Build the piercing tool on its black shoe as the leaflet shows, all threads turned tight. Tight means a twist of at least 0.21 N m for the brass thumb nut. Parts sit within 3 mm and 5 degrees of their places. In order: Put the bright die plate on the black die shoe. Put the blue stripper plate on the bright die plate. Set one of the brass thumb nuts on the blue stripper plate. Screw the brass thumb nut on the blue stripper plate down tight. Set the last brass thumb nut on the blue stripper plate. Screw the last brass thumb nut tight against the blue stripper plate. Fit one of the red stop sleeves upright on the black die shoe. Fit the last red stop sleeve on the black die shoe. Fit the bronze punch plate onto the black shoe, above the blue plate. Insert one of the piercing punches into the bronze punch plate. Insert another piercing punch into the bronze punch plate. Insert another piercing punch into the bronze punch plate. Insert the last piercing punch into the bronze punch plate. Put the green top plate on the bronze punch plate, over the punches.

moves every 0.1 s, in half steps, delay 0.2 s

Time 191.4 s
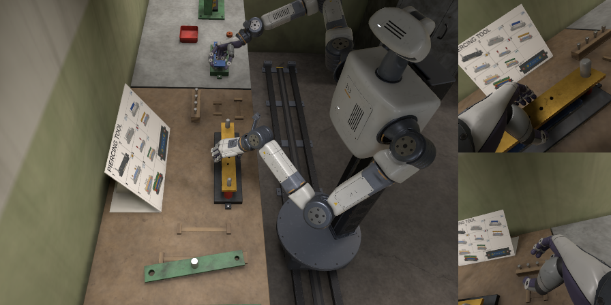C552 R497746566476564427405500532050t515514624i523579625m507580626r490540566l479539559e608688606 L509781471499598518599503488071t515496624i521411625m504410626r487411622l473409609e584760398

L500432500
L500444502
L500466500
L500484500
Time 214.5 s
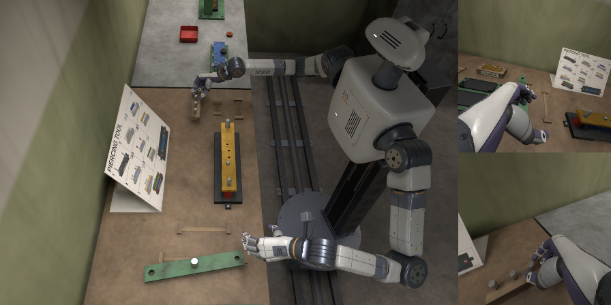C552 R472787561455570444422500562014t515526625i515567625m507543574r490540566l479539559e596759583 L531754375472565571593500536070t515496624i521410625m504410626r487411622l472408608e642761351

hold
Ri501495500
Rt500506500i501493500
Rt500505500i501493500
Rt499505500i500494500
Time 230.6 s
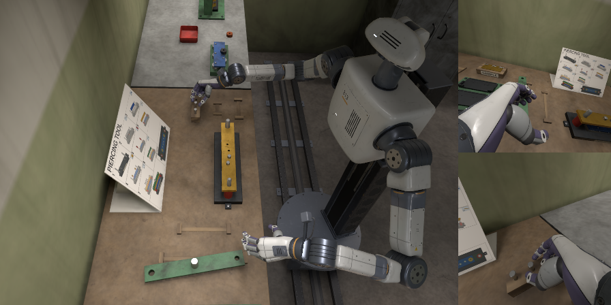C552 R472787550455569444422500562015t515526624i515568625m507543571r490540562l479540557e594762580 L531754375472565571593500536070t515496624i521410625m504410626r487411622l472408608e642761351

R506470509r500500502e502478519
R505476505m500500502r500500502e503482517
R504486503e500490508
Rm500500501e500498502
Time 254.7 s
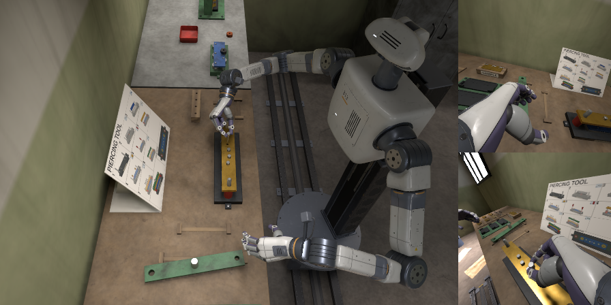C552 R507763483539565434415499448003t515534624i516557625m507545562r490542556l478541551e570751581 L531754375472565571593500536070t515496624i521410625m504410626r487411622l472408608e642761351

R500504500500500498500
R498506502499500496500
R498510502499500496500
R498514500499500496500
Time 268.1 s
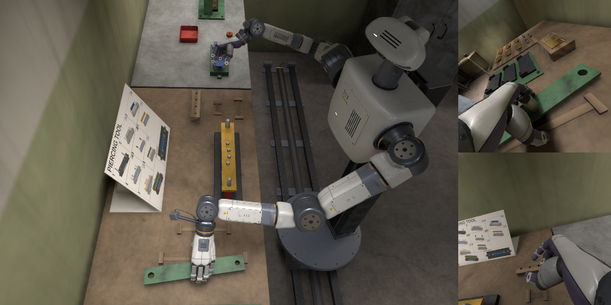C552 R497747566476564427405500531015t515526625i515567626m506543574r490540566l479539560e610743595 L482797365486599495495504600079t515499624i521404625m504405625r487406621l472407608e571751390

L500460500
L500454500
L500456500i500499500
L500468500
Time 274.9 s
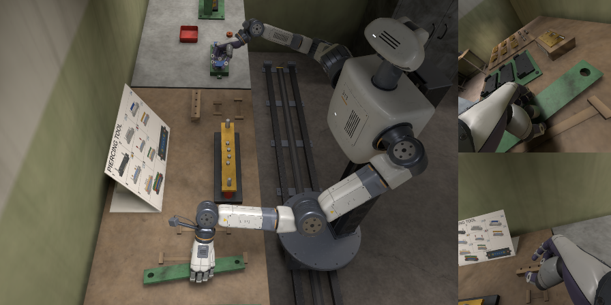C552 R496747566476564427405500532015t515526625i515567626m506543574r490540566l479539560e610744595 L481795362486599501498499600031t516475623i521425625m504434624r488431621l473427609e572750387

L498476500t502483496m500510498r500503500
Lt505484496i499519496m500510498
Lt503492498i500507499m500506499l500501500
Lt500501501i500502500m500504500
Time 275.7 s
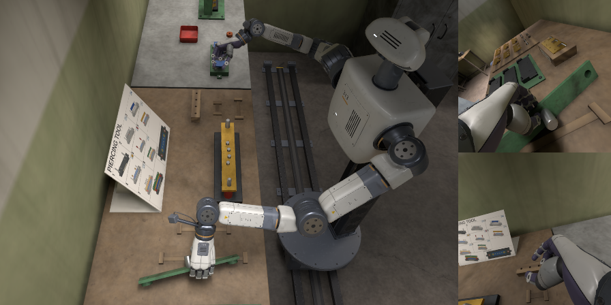C552 R497746565476564427405500531015t515526625i515567626m506543574r490540566l479539560e610744595 L482791361486599501497499600010t515463622i521435625m504441625r487434621l473429609e571749386

L502454502m500491499
L500438500t501505501i500498500m500490499e493482484
L500434498i500499500m500495500e491478484
L500434488m500499501e491476484
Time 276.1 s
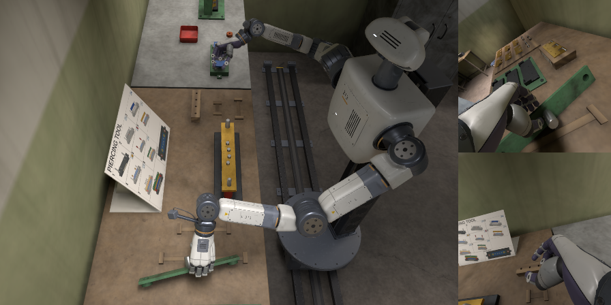C552 R497747566476564427405500531015t515526625i515567626m506543574r490540566l479539560e610744595 L481782361486599501497499600026t515473624i521432626m504432625r487432622l473429609e571747385

L501432478i500501500e491472482
L503434458m500502500
L502436441
L502438429
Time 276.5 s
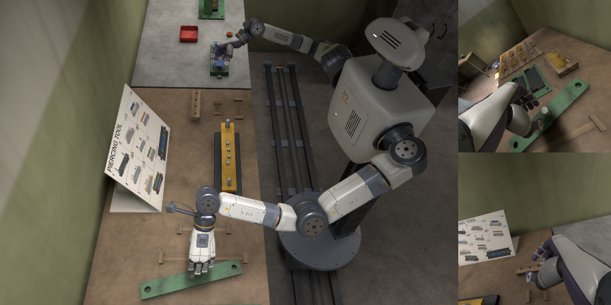C552 R497747566476564427405500531015t515526625i515567626m506543574r490540566l479539560e610744595 L482770358486599501497499600027t515474624i521432626m504431626r487432622l473429609e569743382

L501438425
L503438425
L504436423
L502442429
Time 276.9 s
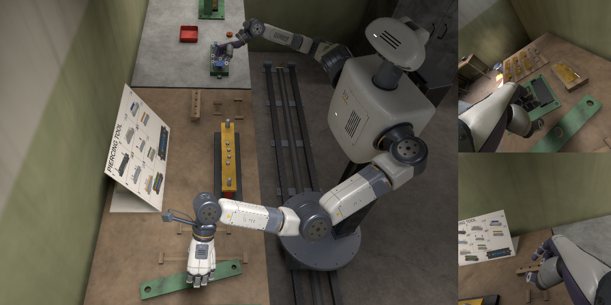C552 R497747566476564427405500531015t515526625i515567626m506543574r490540566l479539560e610744595 L482755341486599501497499600026t515474624i521433626m504432625r487432622l473429609e568732374

L502446433
L500460451
L500476469
L501490486
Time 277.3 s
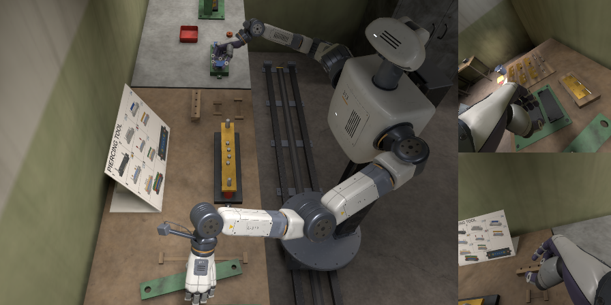C552 R497747566476564427405500531015t515526625i515567626m506543574r490540566l479539560e610744595 L482745329486599501497499600026t515474624i521433626m504432625r487432622l473429609e567724371

hold
hold
hold
B501504493
B504512478
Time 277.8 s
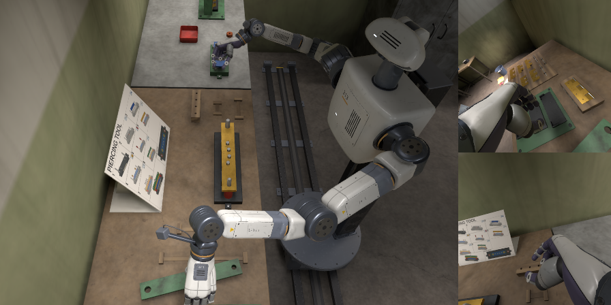C552 R497747566476564427405500531015t515526625i515567626m506543574r490540566l479539560e610744595 L483743326486599501497499600026t515474624i521433626m504432625r487432622l473429609e566720370

L500500500 B506523460
L498502498 B507532447
B508536440
B507536440
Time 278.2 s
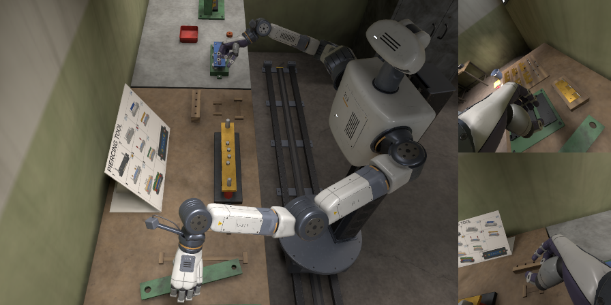C552 R505747570470564429408500539015t515526625i515567626m506543574r490540566l479539560e618744592 L471743333486599502505499600026t515474624i521433626m504432625r487432622l473429609e561720369

B504531448
B501521464
B500509483
hold
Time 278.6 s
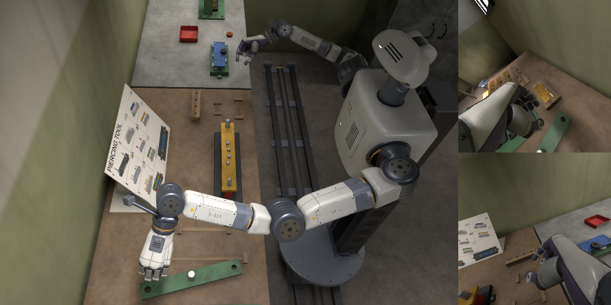C552 R524746575459564435415500553015t515526625i515567626m506543574r490540566l479539560e639744578 L452743346487599504521499598026t515474624i521433626m504432625r487432622l473429609e545720369

hold
hold
hold
hold
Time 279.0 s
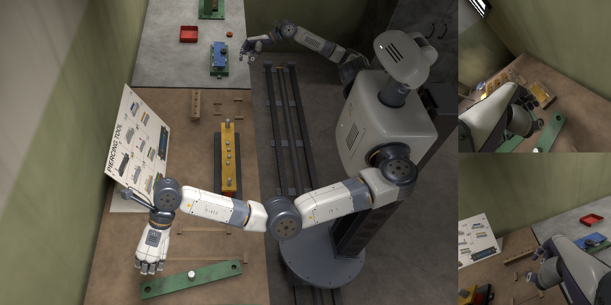C552 R526747577458564435416500555015t515526625i515567626m506543574r490540566l479539560e643744576 L451743349487599504523499597026t515474624i521433626m504432625r487432622l473429609e543720370

hold
hold
R494500499500498500500 L505508503500498500500t500505500i500495500m500495500r500496500l500496500
R489498494500496500500 L516518503498494500500t500517500i500483500m500484500r500487500l500484500
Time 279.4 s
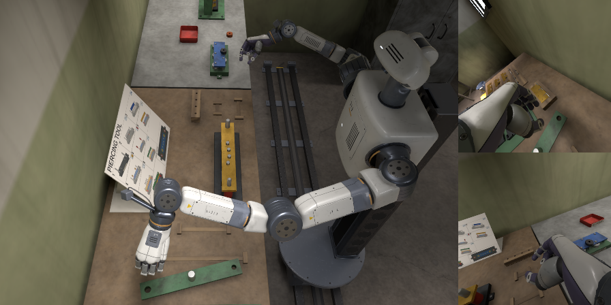C552 R526746576458564436416500555015t515526625i515567626m506543574r490540566l479539560e643744576 L451743348487599504523499597026t515474624i521433626m504432625r487432622l473429609e543720370

R479496485500490500500 L532538505498488500500t500521500i500479500m500481500r500480500l500481499
R468496477500484500500 L545556507498482502500m500484500r500483500
R457498471500480500500 L557574510496478501500l500494499
R452500468500478500500 L563582513496478499500
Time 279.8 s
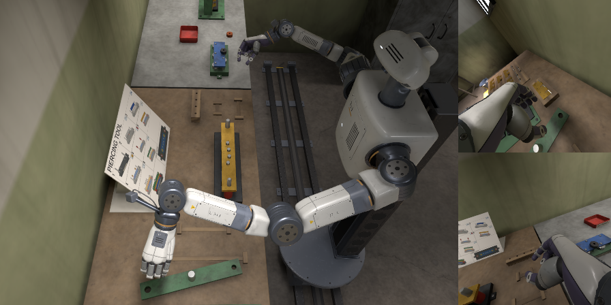C552 R522746574463564433413500549015t515526625i515567626m506543574r490540566l479539560e638742579 L457750350486599502515500599064t515493625i521413626m504414625r487413622l473411609e547730368

R453502470500478500500 L561584513496478499500l500499500
R461504473500482500500 L559586512496478499500
R473502482500488500500 L555586509496480499500
R486502491502494500500 L553588511498482498500
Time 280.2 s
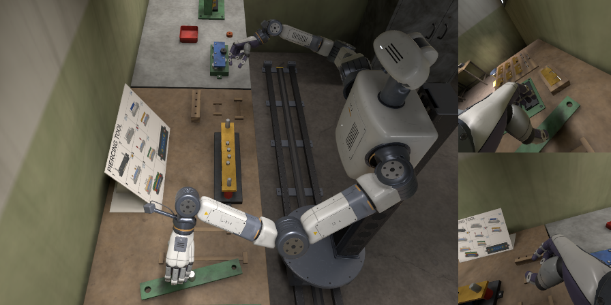C552 R514746568472564428407500536015t515526625i515567626m506543574r490540566l479539560e630738582 L468765351485599497501503600070t515496624i521411626m504411625r487410622l473408608e553743366

R495500497 L541578508498484498500e530540502
R498500500500500500500 L529564506498488500500
L516544501
L508526502500498500500
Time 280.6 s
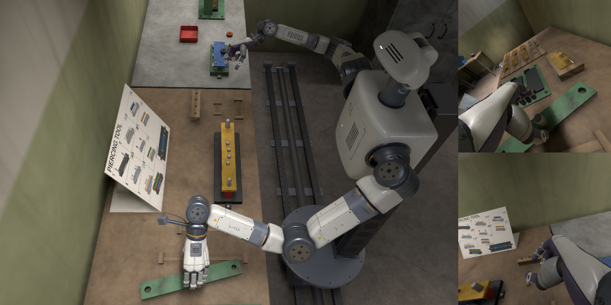C552 R511747566475565428405500532015t515526625i515567626m506543574r490540566l479539560e626735584 L478782353487599493488505599070t515496624i521411626m504411625r487410622l473408608e561754367

hold
L500502500
hold
hold
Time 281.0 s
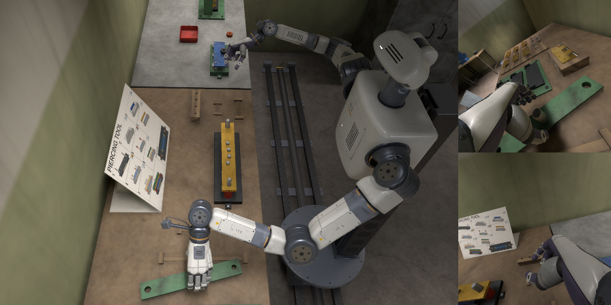C552 R511747566475564427405500532015t515526625i515567626m506543574r490540566l479539560e626735584 L480787353487599493487506599070t515496624i521411626m504411625r487410622l473408608e563757367

L500508500
L500518500
L500532500
L500542500
L500544500
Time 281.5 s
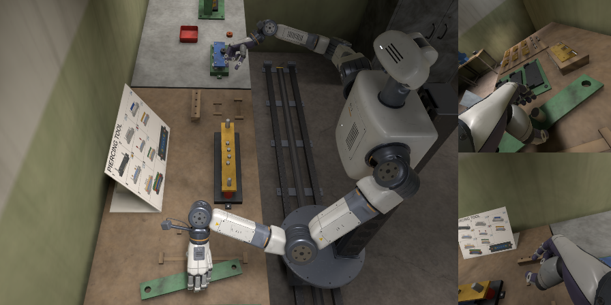C552 R511747566475564427405500532015t515526625i515567626m506543574r490540566l479539560e626735584 L480789353487599493487506599070t515496624i521411626m504411625r487410622l473408608e563758367

L500540500
L500528500
L500516500
hold
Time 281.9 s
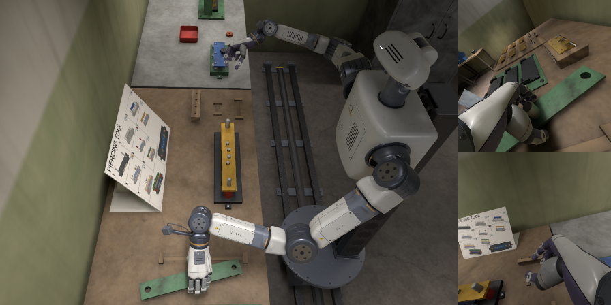C552 R511747566475564427405500532015t515526625i515567626m506543574r490540566l479539560e626735584 L480798353487599493487506599070t515496624i521411626m504411625r487410622l473408608e565759369

hold
L500502500
hold
Lt500494500i500505500m500506500r500505500l500505501
Lt500488500i500511500m500512500r500511500l500511501
L500502500t500488500i500511500m500512500r500511500l500512500
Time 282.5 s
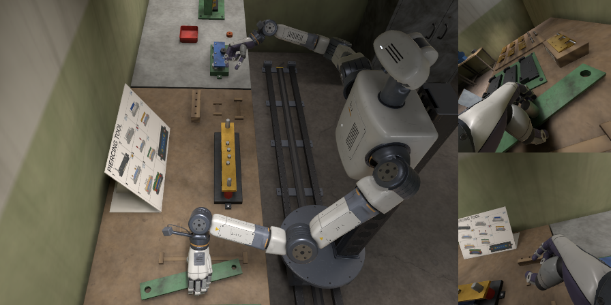C552 R511747566475564427405500532015t515526625i515567626m506543574r490540566l479539560e626735584 L480799353487599493487505599070t515496624i521411626m504411625r487410622l473409608e565760369

R500500500 Lt500488500i500511500m500512500r500512499l499510500
Lt500490500i500499500m500511500r500512499l499511500
Lt500496499i500502499m500501499r500504500l500502500
Lt501484498i500508499m500501499
